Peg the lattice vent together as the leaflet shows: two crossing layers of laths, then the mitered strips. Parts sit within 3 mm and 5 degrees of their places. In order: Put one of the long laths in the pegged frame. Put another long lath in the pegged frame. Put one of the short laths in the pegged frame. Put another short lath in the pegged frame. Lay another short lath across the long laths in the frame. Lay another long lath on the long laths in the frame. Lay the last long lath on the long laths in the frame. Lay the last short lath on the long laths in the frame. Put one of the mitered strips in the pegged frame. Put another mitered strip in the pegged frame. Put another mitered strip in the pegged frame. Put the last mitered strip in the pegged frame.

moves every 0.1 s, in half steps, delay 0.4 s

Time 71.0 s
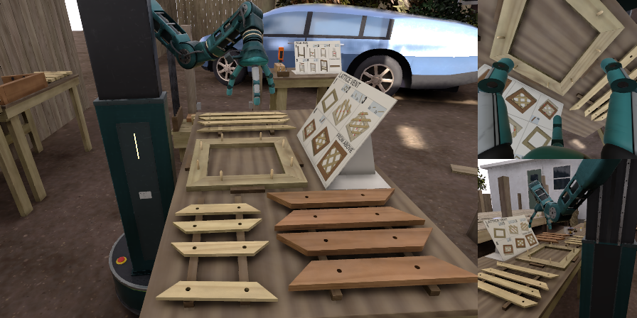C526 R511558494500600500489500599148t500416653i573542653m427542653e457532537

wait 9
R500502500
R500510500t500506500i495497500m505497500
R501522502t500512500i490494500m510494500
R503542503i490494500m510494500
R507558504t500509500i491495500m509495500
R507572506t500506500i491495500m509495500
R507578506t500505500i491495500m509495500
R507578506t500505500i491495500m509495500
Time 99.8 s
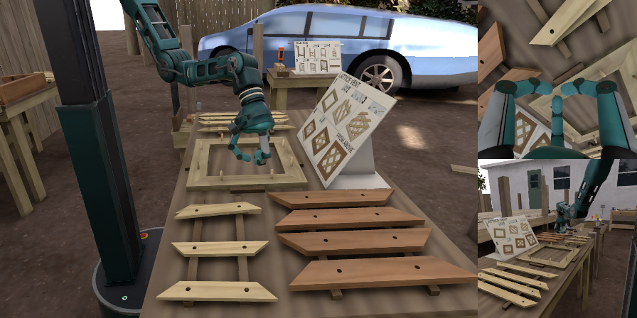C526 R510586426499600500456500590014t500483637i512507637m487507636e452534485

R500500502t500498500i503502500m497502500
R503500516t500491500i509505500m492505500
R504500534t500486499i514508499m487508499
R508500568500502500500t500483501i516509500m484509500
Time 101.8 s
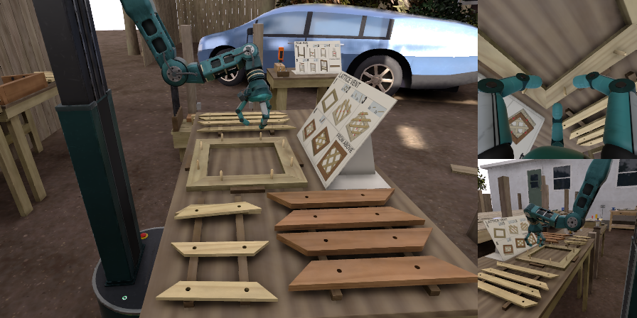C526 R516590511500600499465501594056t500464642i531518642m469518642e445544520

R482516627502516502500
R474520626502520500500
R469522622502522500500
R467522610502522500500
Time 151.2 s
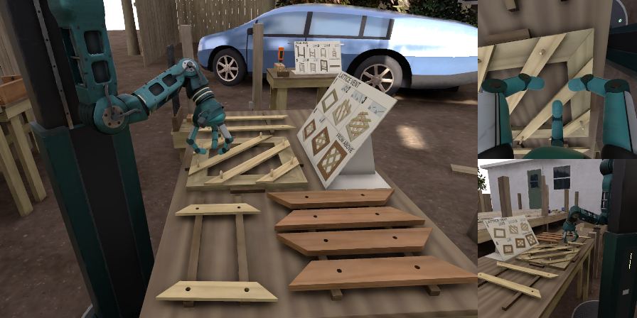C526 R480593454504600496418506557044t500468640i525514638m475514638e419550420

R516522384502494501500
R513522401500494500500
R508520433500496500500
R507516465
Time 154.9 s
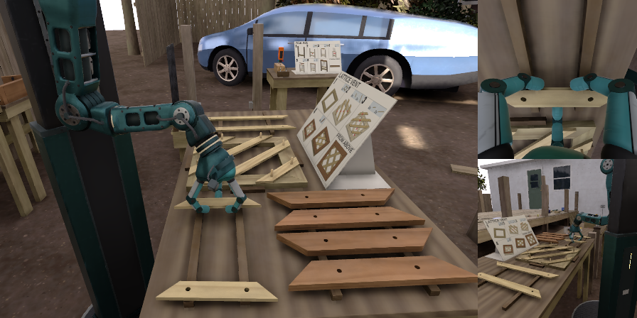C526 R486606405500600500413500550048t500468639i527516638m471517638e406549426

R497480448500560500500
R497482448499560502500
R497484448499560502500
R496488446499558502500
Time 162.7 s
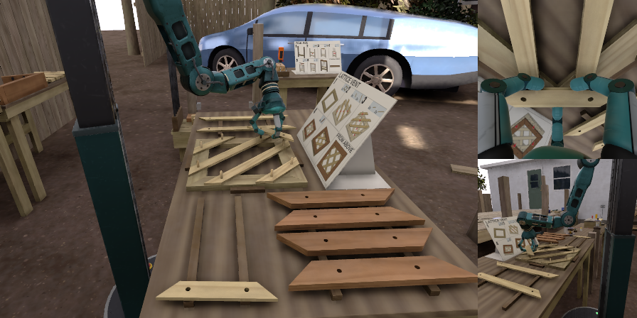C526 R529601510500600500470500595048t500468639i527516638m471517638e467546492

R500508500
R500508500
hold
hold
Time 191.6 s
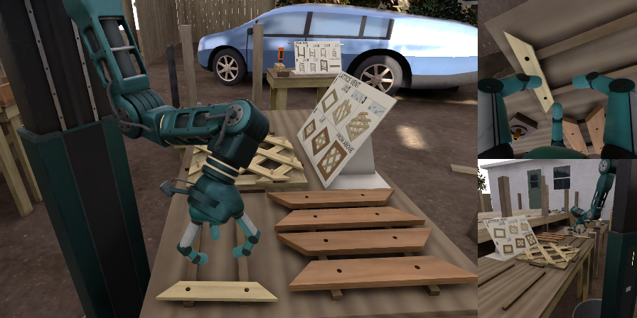C526 R490598354501600501577499564055t500464642i531518642m469518642e449545402

hold
hold
hold
R500512500
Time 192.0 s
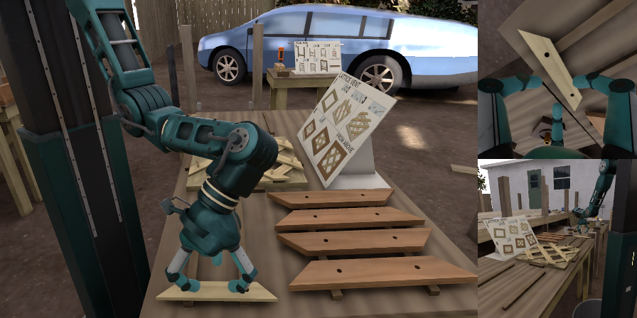C526 R490600344500600501588499548055t500464642i531518642m469518642e454540394

R499524501
R500536503
R501542501
R503534500
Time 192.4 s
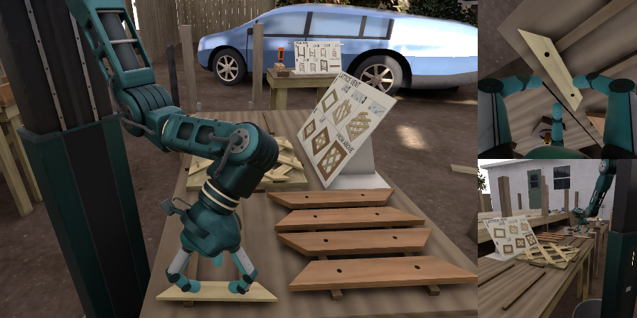C526 R490601343500600500588500548055t500464642i531518642m469518642e455540394

R501522499t500502497i498499496m502499496
R500514500t500503497i499499499m501499499
R500510500t500504498i496497499m504497499
R500510500t500501498i499499498m501499498
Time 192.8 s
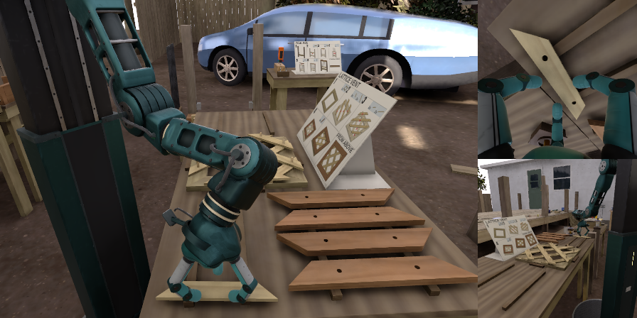C526 R490607344500600500588500548055t500464642i531518642m469518642e455540394

R500510500t500500501i497498498m503498498
Rt500501501i495497498m504498498
hold
Rt500503498i495497497m503498498
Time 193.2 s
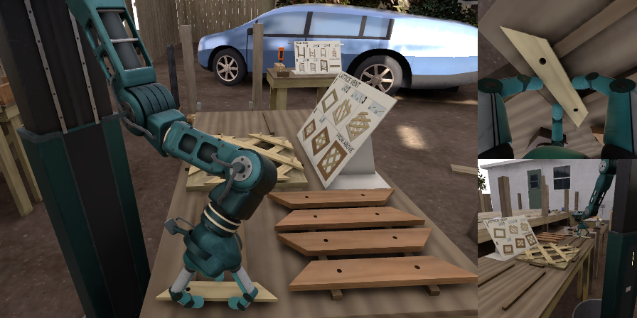C526 R490611344500600500588500548051t500467639i530517640m471517640e456540393

Ri495497497
hold
Rt500501499m503498498
hold
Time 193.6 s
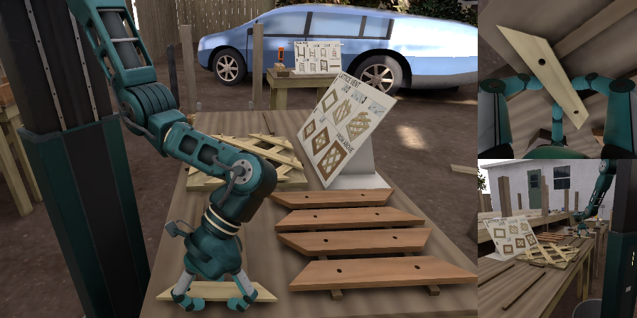C526 R490612344500600500588500548048t500468639i529516638m473516638e456539393

hold
R500496500
R500490500
R500476500
R500462506499496501500
R504454521500486500500
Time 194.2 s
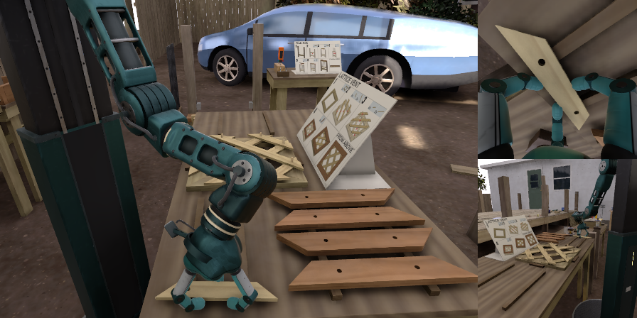C526 R490612344500600500588500548048t500468639i529517638m473515637e456540393

R508454543500474500500
R510462565500460500500
R513472585500448500500
R513480594501444501500
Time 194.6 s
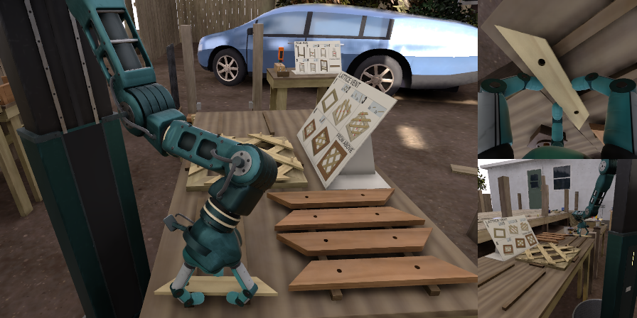C526 R490608344500600500587500549048t500468638i529517638m473515637e455540394

R513484594501442501500
R511488592500442500500
R508490592501442499500
R506490592501442499500
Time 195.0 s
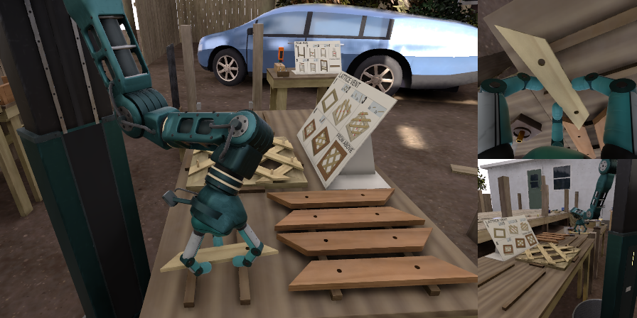C526 R492600356500600500571500570048t500468638i529517638m473515637e449545404

R503490592503442500500
R499492593501442501500
R496494593501442499500
R493496593501442499500
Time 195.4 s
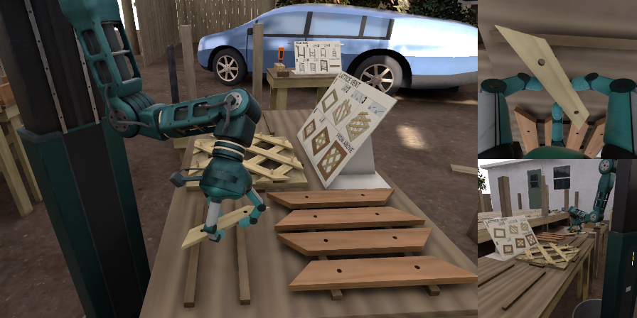C526 R494597376500600499536501593048t500468638i529517638m473515637e439549415

R489498592501444499500
R486500592503444500500
R483502592503442500500
R480502592501442501500
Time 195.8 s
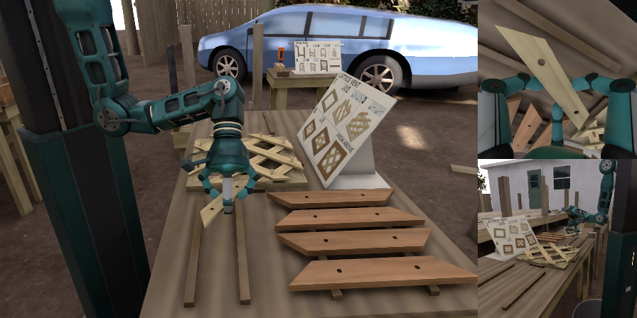C526 R494595395500600499494501600048t500468638i529517638m473515637e429550419

R476504590501442501500
R475506592503442500500
R472508592503442500500
R469508591503444500500
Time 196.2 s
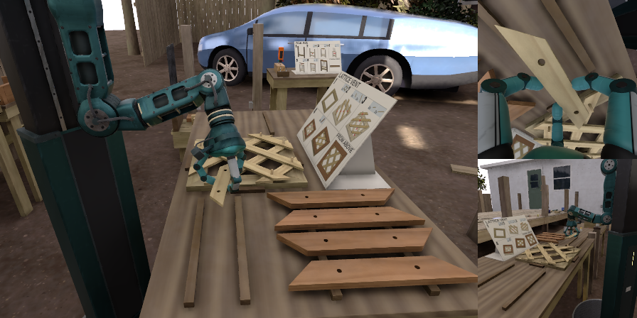C526 R491595415500600499454501589048t500468638i529517638m473515637e419550419

R469510591503444500500
R470514584503448500500
R473518573501454501500
R481516549501470501500
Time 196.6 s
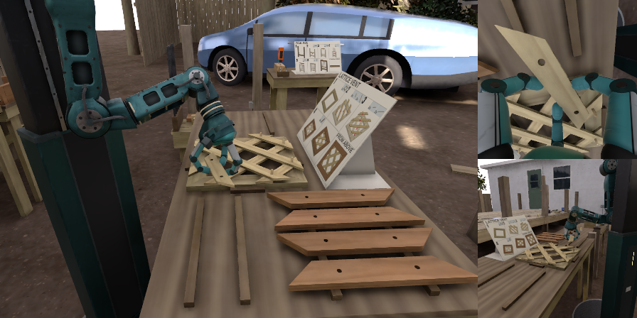C526 R486595434500600499422501562048t500468638i529517638m473515637e414550415

R491512528503484500500
R497508511503494500500
hold
R500502500501500501500
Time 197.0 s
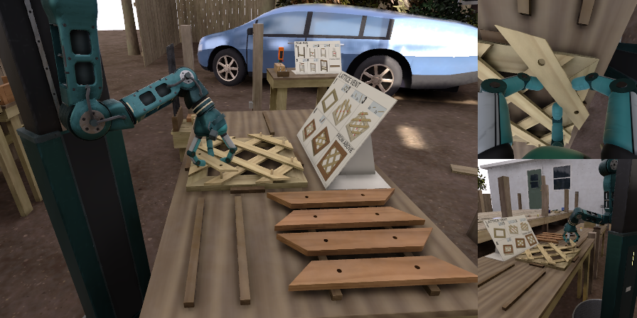C526 R479598451501600499404501529048t500468638i529517638m473515637e415549411

hold
hold
R500500500
hold
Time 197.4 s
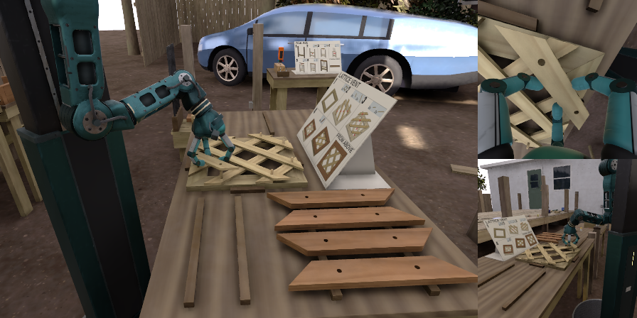C526 R478600455501600500402501522048t500468638i529517638m473515637e415549411

hold
R499502499
R500506500499500501500
R501510499497500503500
R503510500
R500510500499500501500
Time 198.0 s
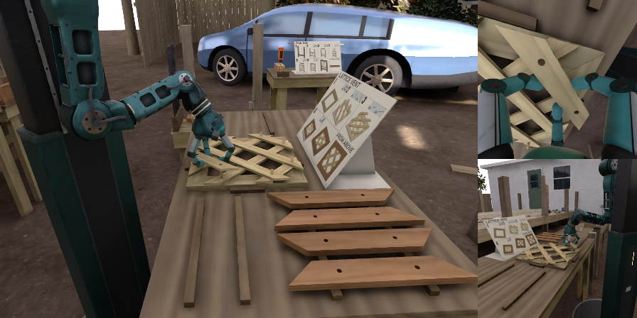C526 R478600455500600500402500522048t500468638i529517638m473515637e415549411

R500512500
R500512500
R500510500
R500508500
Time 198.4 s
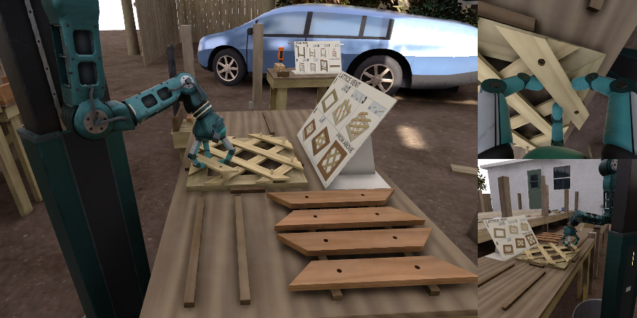C526 R478602454499600499402499522048t500468638i529517638m473515637e416549411

R500506500
R500504500
hold
hold
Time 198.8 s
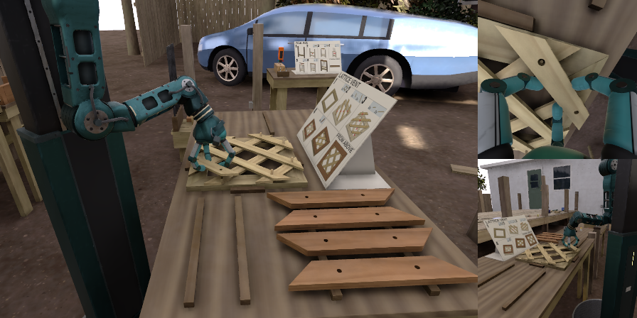C526 R478604454499600498402499522048t500468638i529517638m473515637e416549411

hold
R500502500t500504499i492496497m506497498
R500506500i492495496m506496497
R500512500
R500514500t500503498m505497498
R500512500t500501501i494497499m502499501
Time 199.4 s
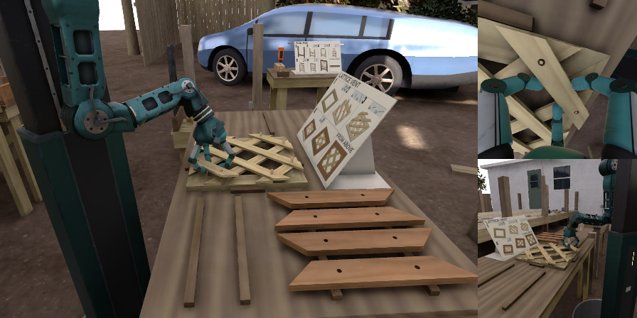C526 R478605454499600498402499522048t500468638i529517638m473515637e416549411

R500506500t500496504i500500504m497502505
R500500500t500494505i504502506m493504507
R500496500t500492505i504503505m493504506
R500494500t500492504i504502504m493504505
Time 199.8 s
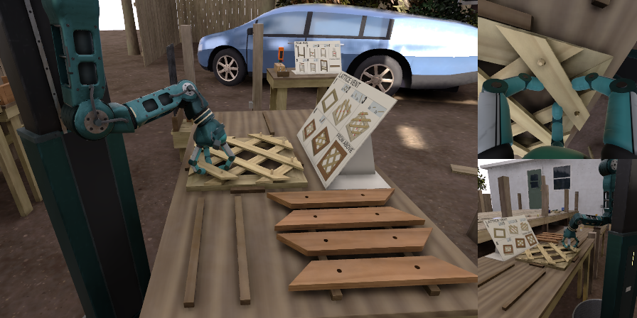C526 R478607454498600498402499522046t500469638i529517638m475515636e416549411

R500494500t500494501i502501501m492504504
R500494500t500493500m491505504
R500496500500500500500t500495497m490506503
Rm492504502
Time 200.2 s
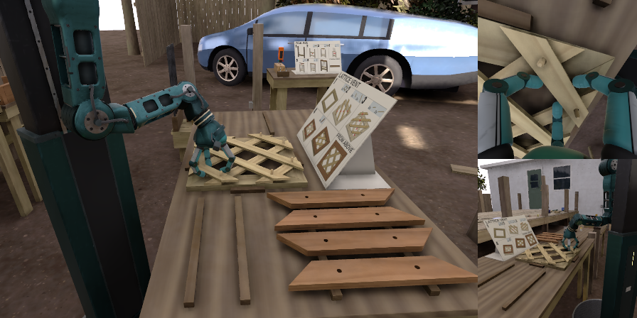C526 R478608454499600498402499522053t500466642i532518643m472516642e416549412

Rt500501499
R499500501t500501502
R499492501t500500503
R499480501t500500503
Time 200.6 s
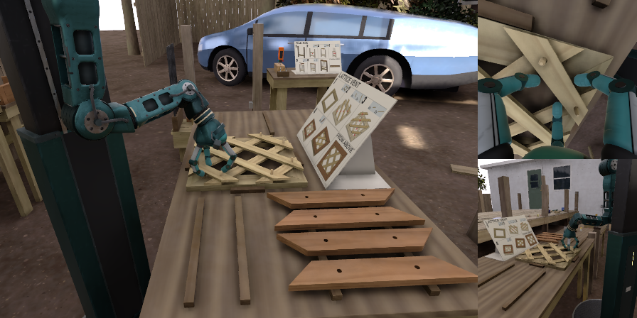C526 R478607454499600499402499522061t500461643i534519644m468519645e416549412

R506460494500502500500
R517444486t500498504i502501504m501500502
R542444465500506500500t500492508i507504508m497501506
R566454444500510500500t500487507i511506507m493504505
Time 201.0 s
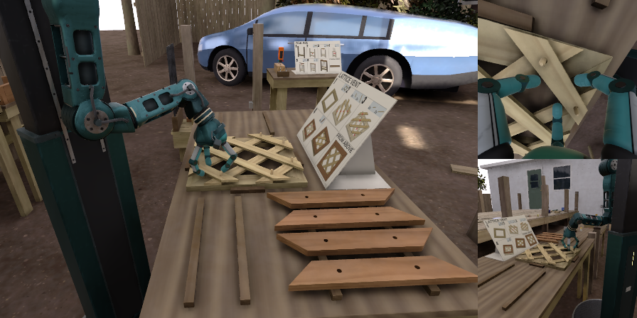C526 R478606454498600499402499522063t500462643i534519644m465520646e416549412

R586468425500514500500m494504504
R596476418499516499500
R602482415499514499500
R603488414499512499500
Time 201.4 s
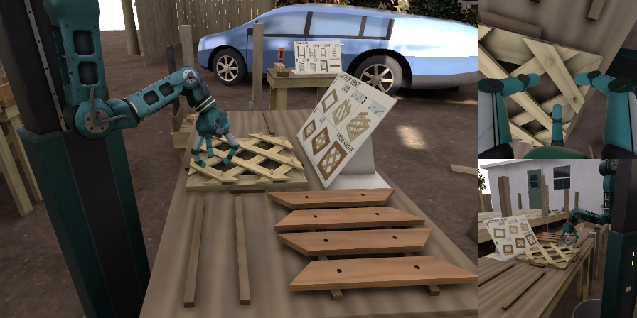C526 R482596451498600499403499524069t500458648i536521648m461522649e417550414

R603494411499512499500
R603496411500512497500
R603500414500510497500
R603506414497508497500
